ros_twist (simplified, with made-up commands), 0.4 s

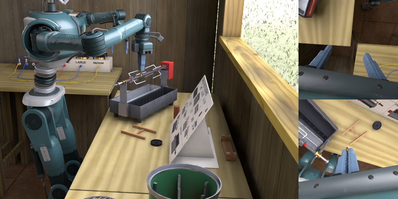R 471 -164 297, -1 -2 -100, 53 -84 1, 4. L 303 370 264, 0 0 -100, -99 17 0, 76. Base. Camera 583 -1866 705, -4 95 -31, 100 5 2

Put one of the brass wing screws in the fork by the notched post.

right_twist: {linear: {x: -0.078, y: 0.207, z: -0.015}, angular: {x: 0.02, y: 0.01, z: 0.71}}
right_gripper: {position: 0.000}
left_twist: {linear: {x: 0.000, y: 0.000, z: 0.000}, angular: {x: 0.00, y: 0.00, z: 0.00}}
left_gripper: {position: 0.076}
cmd_vel: {linear: {x: 0.000, y: 0.000}, angular: {z: 0.000}}
